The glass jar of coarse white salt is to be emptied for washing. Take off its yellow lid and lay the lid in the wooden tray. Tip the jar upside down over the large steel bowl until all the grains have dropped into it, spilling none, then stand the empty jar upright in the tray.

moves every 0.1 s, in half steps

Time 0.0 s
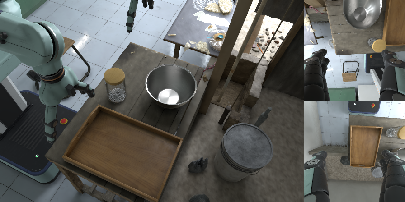C556 R444662341500600500542500591152t500408677i515590678m485590678e360566349 L493671473500600500458500409152t500592677i515409678m485409678e414568495

hold
R501502506t500504500i500497500m500497500 L497504500498502499500t500496500i500504500m500504500
R501506514500502500500t500507500i500493500m500493500 L494510501495504496500t500495500i500505500m500505500
R505512528500506500500t500510500i500490500m500490500 L489520501488508493500t500495500i500505500m500505500
R509516539500508500500t500506500i500499500m500499500 L486528501482512490500t500496500i500504500m500504500
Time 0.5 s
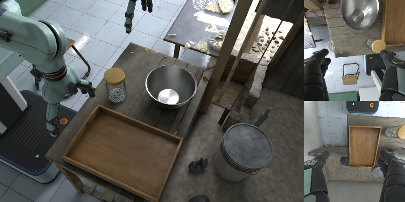C556 R445664344500600500544500590145t500415677i515583679m485583679e361566350 L492674472503600496455498411150t500587677i515415678m485415678e412567497

R510522553500512500500t500506502i500496501m500496501 L480538502477516486500t500496500i500505500m500505500
R513528566500514500500t500497500i500499500m500499500 L477544499474518484500
R514532574500516500500t500500499i500497499m500497499 L476548501473520483500t500501500i500501500m500501500
R515532578500516500500t500501499i500498499m500498499 L476550501471522481500t500494502i500505501m500505501
R515532575500516500500t500504499i500498499m500498499 L476550501473520483500t500500499i500500499m500500499e491512548
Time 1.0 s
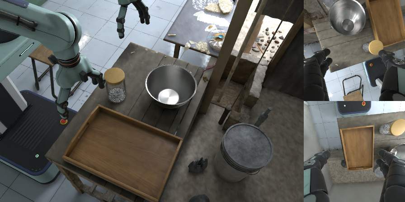C556 R449672364499600500557501582137t500419677i515579678m485579678e367569358 L486687472515594470437485423138t500582678i515421679m485421679e407567509

R513530571501514498500t500508502i500494502m500494502 L477546502474518484500t500497500i500502500m500502500e498516543
R514528567501514498500t500499500i500499500m500499500 L479544500474518484500t500501499i500498499m500498499e504522542
R513528566500514500500t500499500i500499500m500499500 L479544500476518485500e507530548
R513528566500514500500t500506501i500494501m500494501 L480544502476518485500e509538552
R513528566501512498500t500500499i500501500m500501500 L480542502475516487500i500499500m500499500e512544554
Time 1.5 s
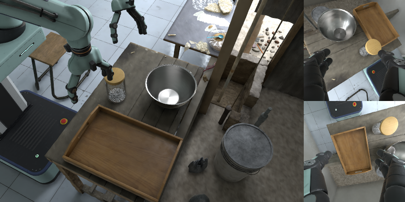C556 R453680382499600500567501574127t500424678i515574679m485574679e373572368 L481698472520583448424480439139t500582677i515420678m485420678e408574520

R513528563501512498500i500502499m500502499 L482542500476516485500e514550558
R514528567501514498500i500504499m500504499 L480544499474518484500
R515532572500516500500 L479550500473520483500
R515532578500516500500 L477552502473520483500
R514534580500516500500 L479550500473520483500
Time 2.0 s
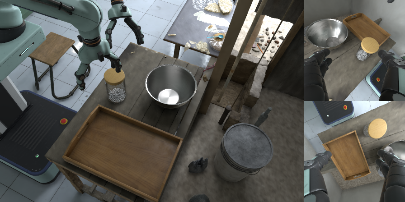C556 R457688401499600500577501564134t500421677i515578678m485578678e379578380 L475711471520565427412480458140t500582677i515419678m485419678e411592539

R515534575501516498500 L478550498471520481500
R515534575501516498500 L477552499471520481500
R515534578501516498500 L477552499472522484500
R515534578501516498500 L478552498472522484500
R515538572500516500500 L480554496473520483500
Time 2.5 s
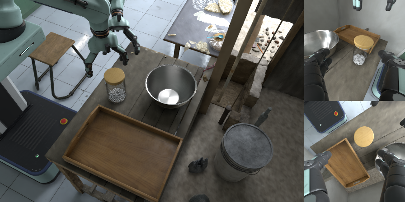C556 R461698422500600500586500552134t500421677i515578678m485578678e385588394 L469724470513541410403487480140t500582677i515419678m485419678e412621555

R514544567500514500500 L478556495473520483500
R512550560501512498500 L479560482474520484500
R511558549501510498500 L480568468476518485500
R506558536501508498500 L484568453479514488500
R505556522 L489564444486510491500
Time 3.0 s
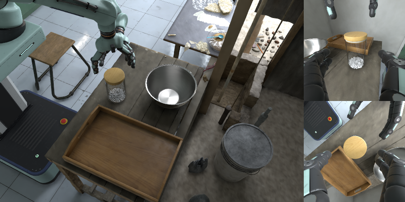C556 R463712435500600500590501543134t500421677i515578678m485578678e389601405 L464740462502519402400498498140t500582677i515419678m485419678e414654556

R502544510501502498500 L494550448494506495500
R500534503 L498532459
R500518500 L499516476500500500500
L499506489
hold
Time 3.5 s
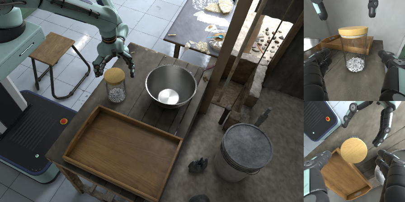C556 R464718436500600500590500543134t500421677i515578678m485578678e391606407 L464747454500517401400500500140t500582677i515419678m485419678e417665552

hold
hold
R498512499t500506500i500497500m500497500 L499502489t500496500i500504500m500504500
R497524497t500508500i500496500m500496500 L499504473t500495500i500505500m500505500
R497540497t500506500i500496500m500496500 L499506452i500505500m500505500
R498546499t500502500i500496500m500496500 L497508438t500498500i500505500m500505500
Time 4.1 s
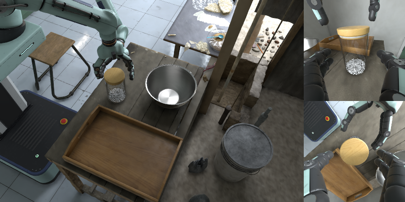C556 R463723436500600500590500543124t500428676i515574678m485574678e392608407 L464747449500517402400500500130t500577677i515424678m485424678e418666550

R498540499i500496500m500496500 L498510433t500499500i500505500m500505500
R500528500t500501500i500495500m500495500 L500510438t500498500i500505500m500505500
R500514500t500502500i500495500m500495500 L499508452t500497500i500505500m500505500
Rt500503500i500495500m500495500 L497506466t500497500i500505500m500505500
Rt500503500i500495500m500495500 L500502484t500497499i500505500m500505500
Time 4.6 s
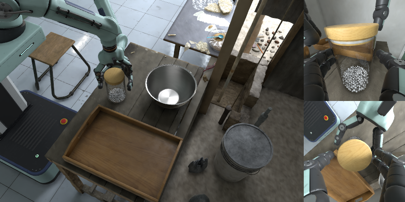C556 R463730436500600500590500543115t500430677i515568678m485568678e394612407 L463750435500517401400500500120t500574677i515431678m485431678e422671545

Rt500503500i500495500m500495500 Lt500497499i500505500m500505500
Rt500503500i500495500m500495500 Lt500496500i500505500m500505500
Rt500503500i500495500m500495500 Lt500496500i500506500m500506500
Rt500504500i500495500m500495500 Lt500496500i500506500m500506500
Rt500504500i500495500m500495500 Lt500496500i500506500m500506500
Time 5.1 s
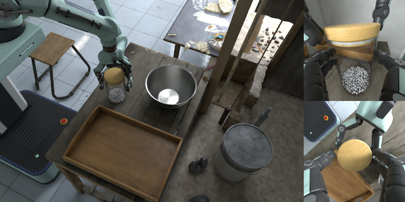C556 R463729436500600500590500543105t500433677i515561678m485561678e394612407 L463750434500517402400500500108t500569677i515438678m485438678e422671544

Rt500504500i500495500m500495500 Lt500496500i500505500m500505500
Rt500504500i500495500m500495500 Lt500495500i500506500m500506500
Rt500504500i500495500m500499500 Lt500495500i500505500m500505500
Rt500504500i500495500m500501500 Lt500495500i500505500m500500501
Rt500501500i500499500m500499500 L498500499t500495500i500499500m500499500
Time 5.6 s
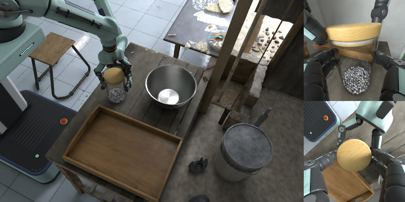C556 R463729436500600500590500543094t500439676i515555678m485557678e394612407 L463750434500517402400500500094t500561676i515446678m485444678e422671544

Rt500510500i500493500m500492500 Lt500495500
Rt500520499i500485499m500484499 Lt500492500i500508500m500508499
Rt500527498i500479498m500479498 Lt500483499i500517499m500516499
R500498500t500525498i500479498 Lt500475498i500524498m500522498
R500490500t500528497i500477498m500477498
R500482500 Lt500474497i500524497m500523498
R500474500
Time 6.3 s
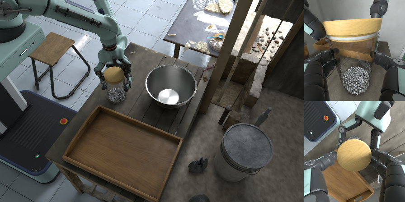C556 R463727436500600500591500543090t500441677i515554678m485555678e393611407 L463750434500517402400500500088t500557676i515447678m485446678e422671544

R498474499m500478498
R500468500
R500462500
R500464500
R500472500
